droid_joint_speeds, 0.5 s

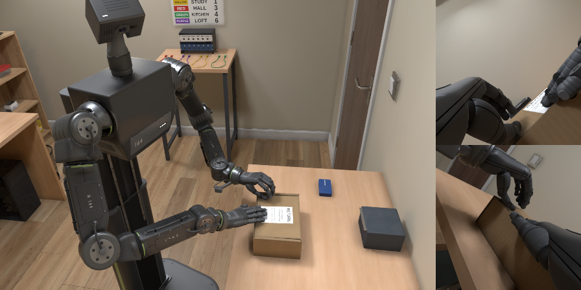R joints 23 29 -67 101 26 -27 13, 399 57 36, 13 34 -93, 53 77 35, 26, tips 47 87 62, 25 121 81, 6 129 85, -13 123 80, -33 104 71. L joints -12 37 -39 114 -74 -46 99, 436 172 93, 75 0 -67, -67 -1 -75, 11, tips 15 -31 103, 18 -54 105, 3 -55 105, -10 -55 102, -23 -57 92. Torso joints 860. Base. Camera 805 -687 912, -46 71 -54, 86 51 -6

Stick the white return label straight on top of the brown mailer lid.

[1.09, -0.17, -1.06, -0.64, 1.61, 0.64, -0.80, 0.88, 0.000, 0.000, 0.000, -0.004, -0.001, 0.005, -0.002, -0.001, 0.001, 0.000, -0.006, 0.004, 0.000, 0.000, 0.000, 0.00, 0.00, 0.00, 0.00, 0.00, 0.00, 0.01, 0.51, -0.003, 0.013, -0.001, 0.000, 0.000, 0.000, 0.000, 0.000, 0.000, 0.000, 0.000, 0.000, 0.000, 0.000, 0.000, 0.000, 0.000, 0.000, 0.000]
